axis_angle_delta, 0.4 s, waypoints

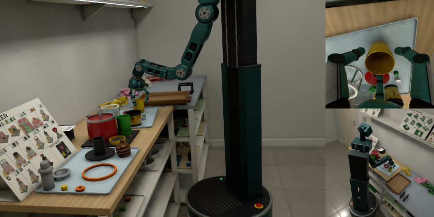R 395 -366 854, 0 0 -100, -34 94 0, 80, tips 0 -49 152, 42 24 153, -42 24 152. Base. Camera 986 1486 1320, -36 -89 -26, -91 40 -9

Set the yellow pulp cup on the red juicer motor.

position: 0.0 0.0 0.0; gripper: 7.0; thumb: 0.0 0.6 0.0; index: -0.5 -0.3 0.0; middle: 0.4 -0.2 0.0
base: 0.0 0.0 0.0
